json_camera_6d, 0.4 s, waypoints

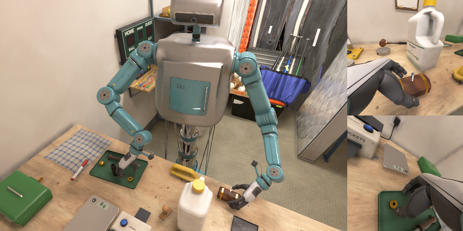R -230 298 984, 0 77 64, -87 31 -38, 44, tips 15 18 124, 21 76 125, 4 77 125. L 284 387 919, -61 38 70, 44 -57 69, 72, tips 15 -3 125, 21 -90 126, 4 -91 125. Base. Camera 1829, 1 -77 -64
{"right": {"position": [-0.230, 0.298, 0.984], "rotation": [0.487, 0.560, -0.671, -0.874, 0.309, -0.376], "gripper": 0.044, "thumb": [0.015, 0.018, 0.124], "index": [0.021, 0.076, 0.125], "middle": [0.004, 0.077, 0.125]}, "left": {"position": [0.284, 0.387, 0.919], "rotation": [-0.660, -0.731, -0.176, 0.444, -0.568, 0.694], "gripper": 0.072, "thumb": [0.015, -0.003, 0.125], "index": [0.021, -0.090, 0.126], "middle": [0.004, -0.091, 0.125]}, "base": [0.000, 0.000, 0.000]}

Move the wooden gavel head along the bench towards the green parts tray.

{"right": {"position": [-0.230, 0.298, 0.984], "rotation": [0.487, 0.560, -0.671, -0.874, 0.309, -0.376], "gripper": 0.044, "thumb": [0.015, 0.017, 0.124], "index": [0.021, 0.077, 0.126], "middle": [0.004, 0.077, 0.125]}, "left": {"position": [0.279, 0.394, 0.928], "rotation": [-0.661, -0.730, -0.175, 0.444, -0.568, 0.693], "gripper": 0.072, "thumb": [0.015, -0.003, 0.125], "index": [0.021, -0.090, 0.126], "middle": [0.004, -0.091, 0.125]}, "base": [0.000, 0.000, 0.000]}
